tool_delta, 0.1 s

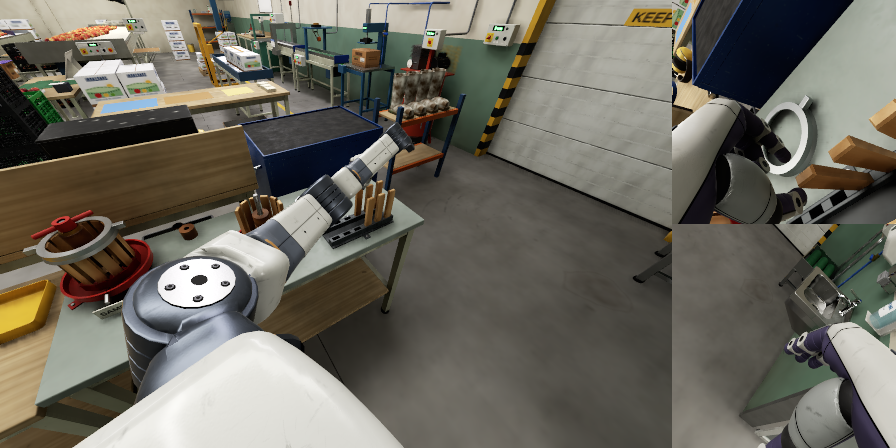R 612 101 -122, 0 100 0, 76 0 65, 96, tips 15 -12 123, 21 106 124, 4 106 125, -13 107 122, -28 104 102. L 88 470 735, -21 97 -12, 51 0 -86, 15, tips 15 -26 124, 15 -68 125, 7 -43 74, -10 -40 66, -22 -39 60. Head 50 43. Camera 650, 0 68 74, 100 0 0

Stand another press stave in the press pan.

R500500500 L504500515500500500493t500495500i500505500m500500499r500500500l500500499 E499500
